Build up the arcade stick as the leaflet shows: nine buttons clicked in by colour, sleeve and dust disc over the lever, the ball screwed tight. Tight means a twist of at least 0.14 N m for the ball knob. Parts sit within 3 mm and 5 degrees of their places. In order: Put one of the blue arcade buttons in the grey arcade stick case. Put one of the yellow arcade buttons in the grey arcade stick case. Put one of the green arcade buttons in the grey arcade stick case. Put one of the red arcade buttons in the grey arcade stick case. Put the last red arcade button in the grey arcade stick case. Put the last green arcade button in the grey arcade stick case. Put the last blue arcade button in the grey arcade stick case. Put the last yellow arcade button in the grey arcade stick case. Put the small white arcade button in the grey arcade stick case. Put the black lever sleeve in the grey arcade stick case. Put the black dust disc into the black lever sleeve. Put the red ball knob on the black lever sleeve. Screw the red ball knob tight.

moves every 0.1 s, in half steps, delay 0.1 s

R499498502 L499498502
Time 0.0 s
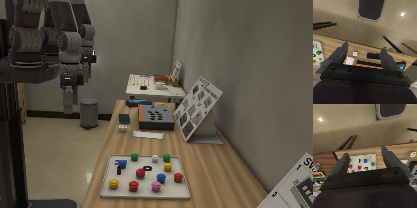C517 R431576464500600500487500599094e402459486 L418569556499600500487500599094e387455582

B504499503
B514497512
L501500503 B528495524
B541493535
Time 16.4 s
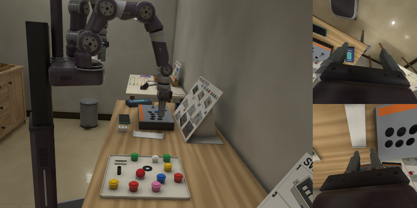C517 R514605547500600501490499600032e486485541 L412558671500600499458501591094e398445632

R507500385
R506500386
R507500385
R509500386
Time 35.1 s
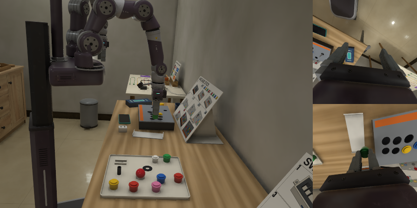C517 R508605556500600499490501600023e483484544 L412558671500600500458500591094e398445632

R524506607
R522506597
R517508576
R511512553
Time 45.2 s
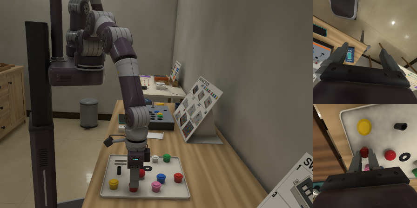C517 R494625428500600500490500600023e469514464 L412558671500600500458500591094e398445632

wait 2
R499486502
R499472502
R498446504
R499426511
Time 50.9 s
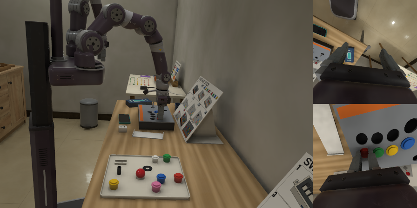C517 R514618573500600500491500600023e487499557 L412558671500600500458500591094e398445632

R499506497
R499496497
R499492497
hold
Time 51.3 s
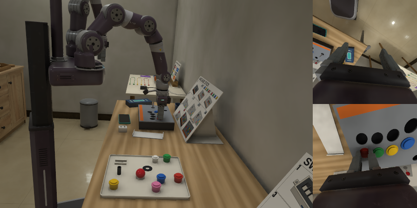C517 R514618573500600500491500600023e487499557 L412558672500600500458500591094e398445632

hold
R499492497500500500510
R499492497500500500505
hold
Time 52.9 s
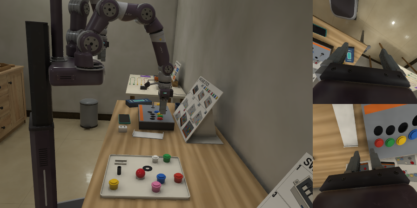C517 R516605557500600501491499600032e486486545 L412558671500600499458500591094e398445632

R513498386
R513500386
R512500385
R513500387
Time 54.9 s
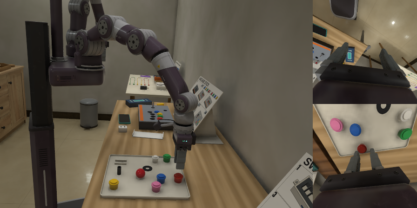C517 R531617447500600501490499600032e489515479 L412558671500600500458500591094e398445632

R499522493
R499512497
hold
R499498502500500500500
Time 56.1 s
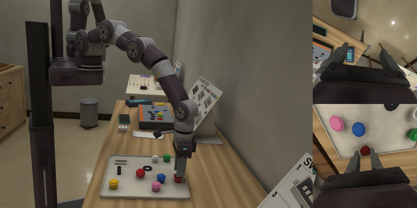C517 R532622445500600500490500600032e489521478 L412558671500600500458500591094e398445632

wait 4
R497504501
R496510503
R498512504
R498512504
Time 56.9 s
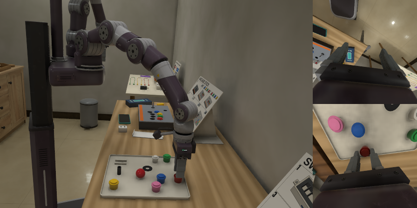C517 R532624446500600500490500600032e489522478 L412558671500600500458500591094e398445632

hold
hold
R497498501
R497498501500500500468
hold
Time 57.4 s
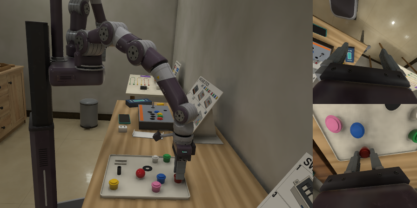C517 R532625446500600500490500600032e490523478 L412558671500600500458500591094e398445632

hold
hold
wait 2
R499486502
R499472502
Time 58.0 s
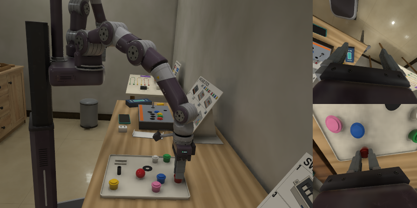C517 R532625446500600500490500600023e490523478 L412558671500600500458500591094e398445632

R498446504
R495426509
R492420529
R487426556
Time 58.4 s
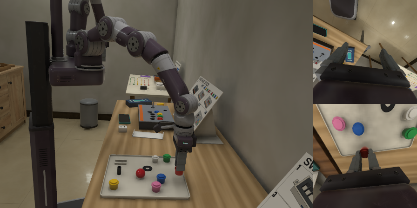C517 R532616446501600500490500600023e489514479 L412558671500600500458500591094e398445632

R483452586
R478476605
R476492613e493456562 Le500498500
R475496615
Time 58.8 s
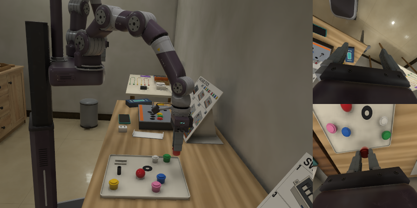C517 R528605462501600499490501600023e488497488 L412558671500600500458500591094e398445632

R474498617
R475498615
R475498615
R475498615
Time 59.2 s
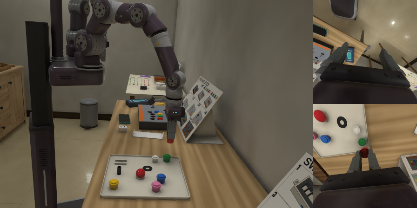C517 R523605486500600499490501600023e487490501 L412558671500600500458500591094e398445632

R476498613
R476500613
R475500615
R475498615
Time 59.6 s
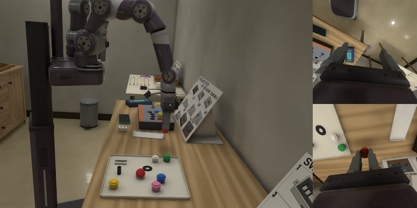C517 R518605510500600499490501600023e487486515 L412558671500600500458500591094e398445632

R474498612
R476498613
R476500613
R475500615
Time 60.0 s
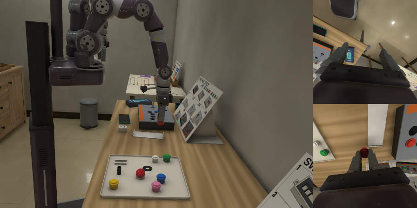C517 R513605534500600499490501600023e485484531 L412558671500600500458500591094e398445632

R472500616
R474498612
R475500615
R477502616
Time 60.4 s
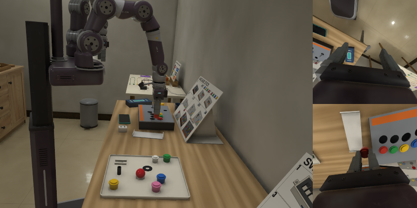C517 R508605558500600499490501600023e482484547 L412558671500600500458500591094e398445632

R476502613
R475504611
R475506606
R478506601
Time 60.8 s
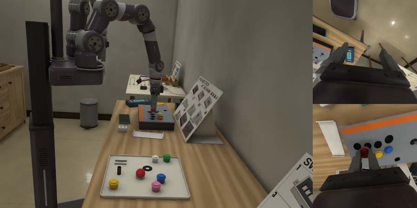C517 R503606582500600499490501600023e477487562 L412558672500600500458500591094e398445632

R481508580
R486512554
R492516529
R495520513
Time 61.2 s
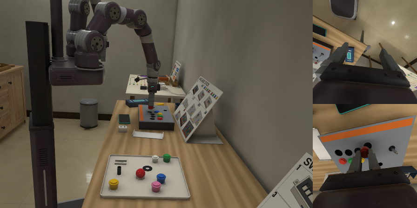C517 R499608599500600499491501600023e474492572 L412558672500600500458500591094e398445632

hold
hold
R499498497
hold
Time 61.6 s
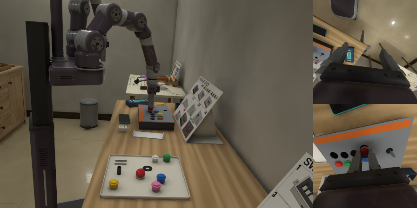C517 R499611601500600500490500600023e474495573 L412558672500600500458500591094e398445632

hold
hold
R500498496
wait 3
R499500497
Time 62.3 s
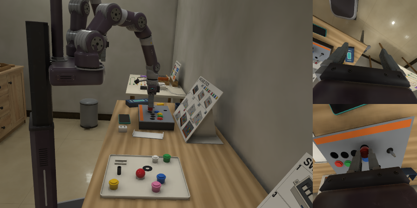C517 R499611601500600500490500600023e474495573 L412558672500600500458500591094e398445632

hold
hold
hold
R497504496
R496510495
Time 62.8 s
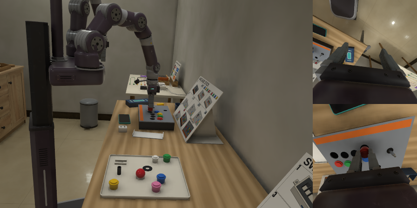C517 R499611601500600500490500600023e474495573 L412558672500600500458500591094e398445632

R497514496
R499516497
R499520497
R499526497
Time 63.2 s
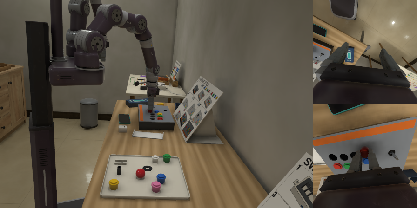C517 R499614601500600500490500600023e475497574 L412558672500600500458500591094e398445632

R499530497
R499526497
R497520496
R499518497
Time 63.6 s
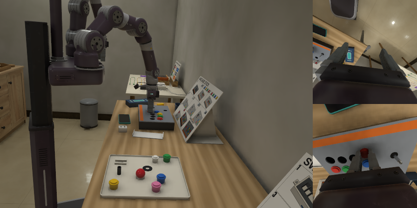C517 R499618601500600500490500600023e476501575 L411558671500600500458500591094e398445632

R499508497
R499496497
R499494497
hold
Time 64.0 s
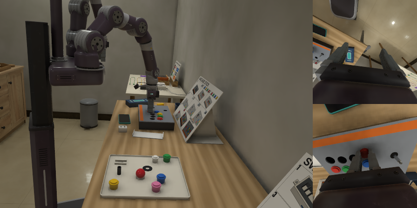C517 R499618601500600500490500600023e476501575 L412559672500600499458500591094e398445632

hold
hold
R499494497500500500510
R499494497500500500505
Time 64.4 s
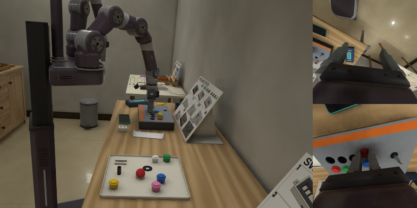C517 R499618601500600500490500600024e476501575 L412558672500600500458500591094e398445632

hold
hold
hold
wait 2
R497488496
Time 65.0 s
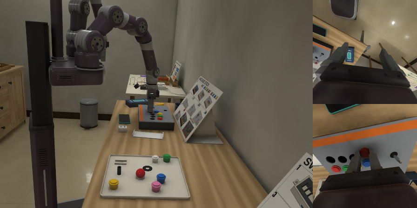C517 R499618601500600500490500600028e476500574 L412558672500600500458500591094e398445632

R498474495
R501456489
R503444477500500500504
R509450451
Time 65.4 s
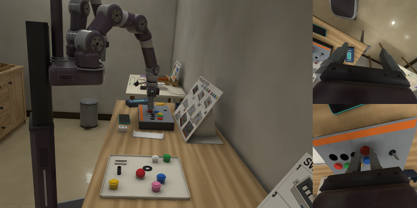C517 R499613600500600500490500600028e475496573 L412558672500600500458500591094e398445632

R514466424
R518482404
R518494395
R520498391e517490437 Le500498500
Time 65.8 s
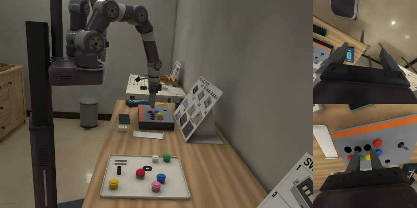C517 R501605586500600501490499600032e476487564 L412558672500600499458501591094e398445632

R520500391 Le500502496
R520500391
R517500392
R518498390
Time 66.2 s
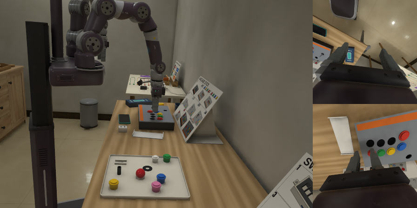C517 R506605564500600501490499600032e480485549 L412558671500600499458500591094e398445632

R520500391
R520500391
R518500390
R518498390
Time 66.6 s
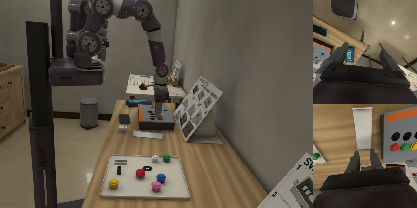C517 R510605541500600501490499600032e484484535 L412558671500600500458500591094e398445632

R520500391
R521504389
R520510391
R520516391
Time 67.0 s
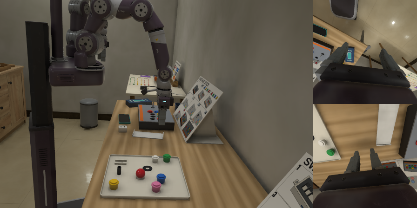C517 R515605519500600501490499600032e486485520 L412558671500600500458500591094e398445632

R518524395
R516532398
R516536403496502498500
R514534415
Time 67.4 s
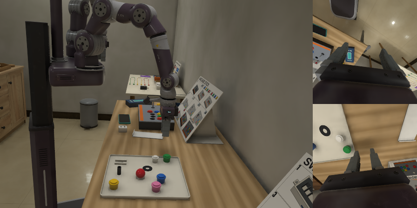C517 R519610497500600501490499600032e488492506 L412558671500600500458500591094e398445632

R512532432
R508528454
R503528472
R501524485
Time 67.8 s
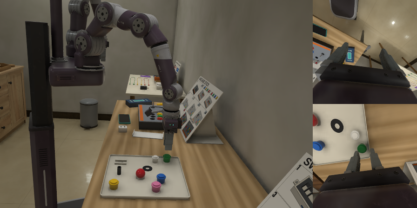C517 R522618482500600501491499600032e490501496 L412558671500600500458500591094e398445632

R499520493
R499512497
hold
R497498501500500500500
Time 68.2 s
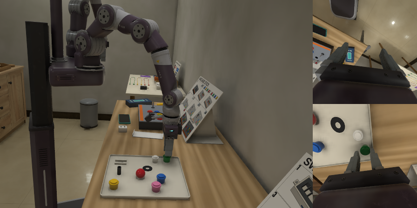C517 R522622480500600500491500600032e491505495 L412558671500600500458500591094e398445632

hold
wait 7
R498498504
hold
R497498501
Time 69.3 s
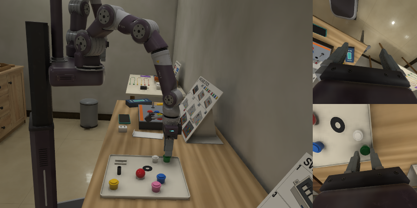C517 R522622480500600500491500600032e491505495 L412558671500600500458500591094e398445632

hold
R498500499
R497504501
R496510503
R496514503
